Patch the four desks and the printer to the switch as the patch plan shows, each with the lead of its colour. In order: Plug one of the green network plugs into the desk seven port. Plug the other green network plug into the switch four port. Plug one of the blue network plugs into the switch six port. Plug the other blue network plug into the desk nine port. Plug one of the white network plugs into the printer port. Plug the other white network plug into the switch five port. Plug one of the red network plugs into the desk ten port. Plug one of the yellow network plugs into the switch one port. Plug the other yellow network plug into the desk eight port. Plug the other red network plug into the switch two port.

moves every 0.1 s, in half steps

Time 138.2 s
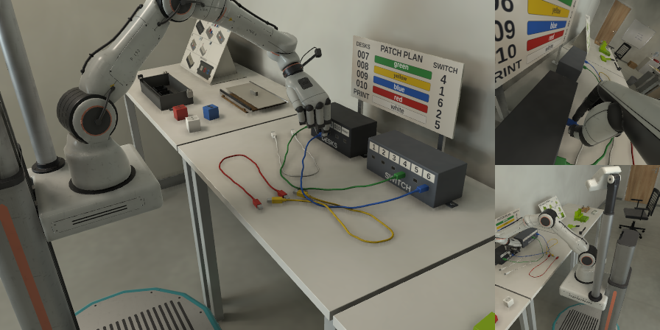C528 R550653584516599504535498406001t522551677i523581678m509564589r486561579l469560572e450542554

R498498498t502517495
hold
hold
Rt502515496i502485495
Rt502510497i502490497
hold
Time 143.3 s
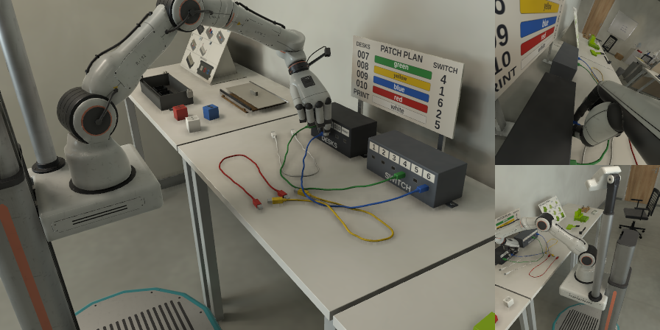C528 R552653585516599501520498402000t519553676i523582678m509564589r486561579l469560572e454550557

R498496498t501507498i501492498
R498494498t500499500i500501500
R498494498
R498492498500500498500t501499500i500502500
R500490498t501498500i500502500
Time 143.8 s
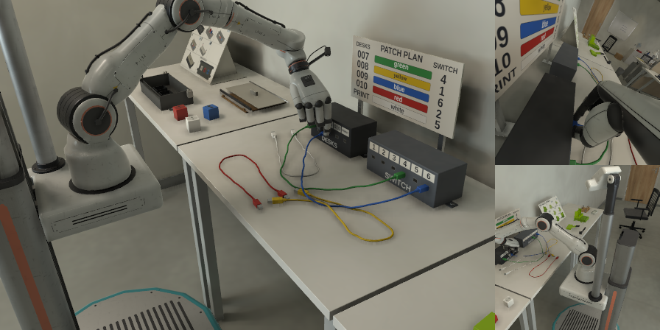C528 R552652585516599501520498402003t518551676i523585679m509564589r486561579l469560572e454549557

R500492498t501494500i499505499m500499502r500499502l500499502
Rt501494500m500501505
Rt502496500i499503499m500499507r500497508l501497507
Rm499498511r500498506l501498504
Rr500496506l501498508
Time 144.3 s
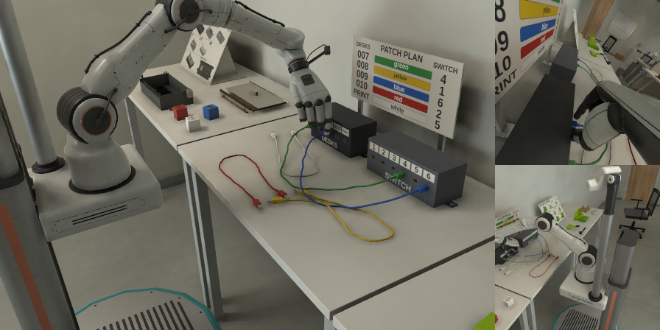C528 R552652585517599501520498402010t521545676i522590678m509563597r486558586l469557578e454549557

Ri500499500m499501505r500497505
R492490494t500492500i499506500m500500503r500498504l501499506
R480476490500500502500t500491500i499507500m500500503r500500503
R468462492500494502500r500501502
R460456498500480502500m500500502r500501502
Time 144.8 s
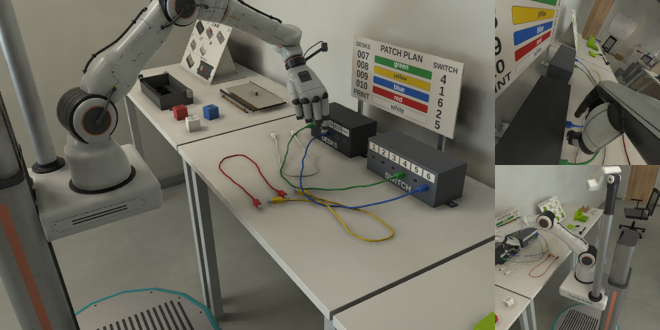C528 R548648584516599501521498402021t521537676i522596678m509562604r486556592l470555584e451544555

R458460504500470500500r500501502
R460468508500466502500
R462478508500464502500
R462484508500464502500
R462488508500464502500
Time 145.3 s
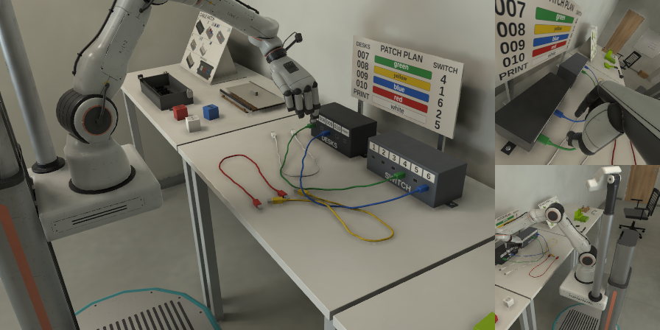C528 R538640586514599506551498414022t521536676i521597678m509562606r486557594l470555585e438530548

R464492508500464502500
R464494510500464502500
R466496510500464502500
R468496512502462500500
R468500510502462500500
